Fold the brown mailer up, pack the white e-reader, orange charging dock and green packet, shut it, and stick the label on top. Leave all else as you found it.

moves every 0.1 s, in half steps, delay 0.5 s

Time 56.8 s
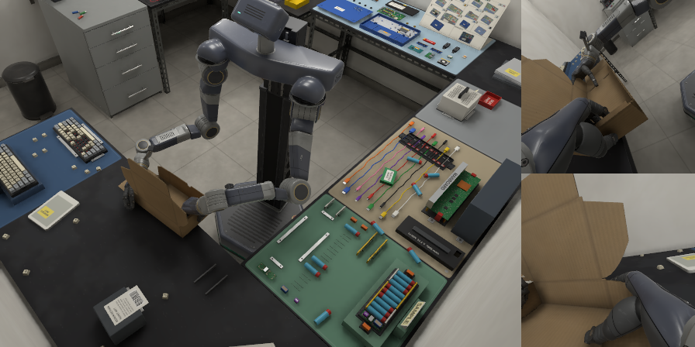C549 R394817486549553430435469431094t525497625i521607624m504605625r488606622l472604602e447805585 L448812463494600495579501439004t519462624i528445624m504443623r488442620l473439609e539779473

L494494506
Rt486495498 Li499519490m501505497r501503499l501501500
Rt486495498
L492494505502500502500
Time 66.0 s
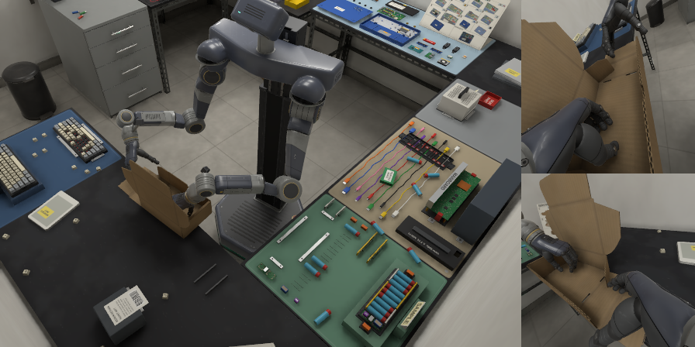C549 R395811521563572471456503410093t515493625i521601625m504601625r488602622l472600605e438803589 L434818473503600500599497487029t515475624i521429625m504432626r487432621l473430609e532783478

R472500442504512504500 Li501491502m500498501
R475500434502506502500 Li501492502
R495500439502500502500 Li501492502
R524500456504492506500 Li501492501
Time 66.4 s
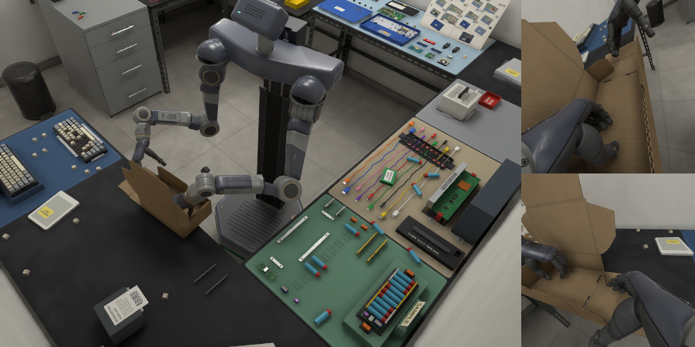C549 R399811519554574460437503422093t515493625i521601625m504601625r488602622l472600605e452805588 L434818473503600500599497487029t515475624i521429625m504432626r487432621l473430609e532783478

R545500467505490508500t502499500i500502500m500502500r500502500l500502499 Li500492501m500499500
R550500472506494506500t503498500 Li500492501
R546498472504498504500t504497499i500503499m500503500r500503500l500503498 Li500493501
R545500465502500504500t505496499 Lm500499500
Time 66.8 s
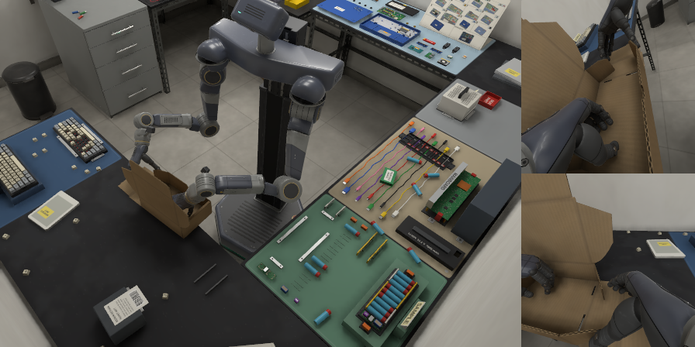C549 R395811505548577458432503427095t514492624i521601625m504601625r488602622l472600605e444804587 L434818473503600500599497487029t515475624i521430626m504431626r488432621l473430609e532783478

R545500459502500504500t507495499i502503499m500503500r500503500l500503498
R541500459504500504500t506494499e490500499
R514500481502500502500i502507498 Li500493501
R468500526496500498500i501503499 Li500494501
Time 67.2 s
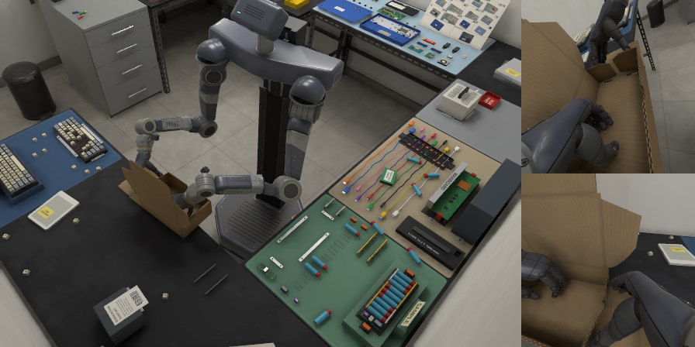C549 R403811499546581463435503424096t511491623i519604625m504603625r488604622l472602604e445805586 L433818473503600500599497487029t515475624i521431626m504432626r488432621l473430609e532783478

R435500559494500496500t501499500i499500500r500499500l499502499 Li500495501m500501500
R432502571494498498500t499500500i499499501
R442502576497496508500t497505501i500497501m500499500r500497500l499500500 Li501496501
R458500579500494522500t497519505i500491503m500494501 Lm500501500
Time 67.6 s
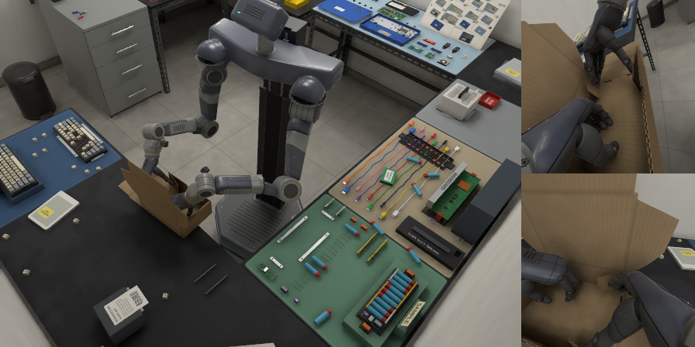C549 R410811492544583465435502424096t518486623i521605624m504605626r488607622l473602604e444805586 L434818473503600500599497487029t515475624i521430626m504431626r487432621l473430609e532783478

R480500577499496534500t498503501i500496501m500498500l500498501
R503508568497500536500t499506501i500496501r500498500 Li500496501
R521514562493502536500t500511501i500495501m500499500r500496500l500499500
R532518555491504537500t500499500i500501500m500501500l500501500
